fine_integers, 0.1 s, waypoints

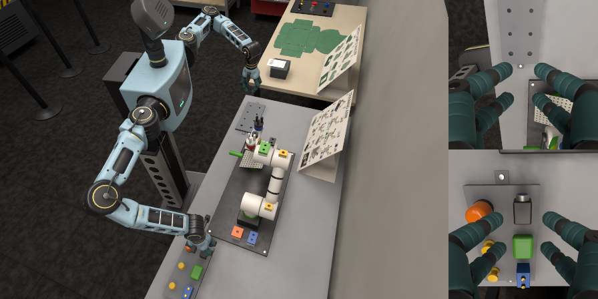R 277 -475 855, 0 0 -100, 99 -16 0, 39, tips 18 -28 131, 19 27 131, -19 27 131, -19 -27 131. L 350 329 1014, 0 0 -100, 99 -17 0, 21, tips 18 19 131, 19 -18 131, -19 -18 131, -19 18 131. Base. Camera 486 -736 1896, -17 58 -80, 98 21 -6
27721,-47507,85489,-23939,-20323,29,3874,1847,-2771,13124,1857,2723,13130,-1857,2740,13110,-1857,-2732,13132,35034,32904,101393,23974,20294,89,2073,1821,1854,13105,1857,-1839,13076,-1857,-1835,13090,-1857,1829,13104,0,0,0

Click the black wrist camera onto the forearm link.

27604,-47604,84773,-23973,-20286,12,3923,1848,-2794,13128,1857,2761,13136,-1857,2799,13129,-1857,-2770,13138,34964,32920,101396,24010,20304,16,2066,1817,1849,13108,1857,-1880,13082,-1857,-1792,13086,-1857,1760,13135,2,0,0
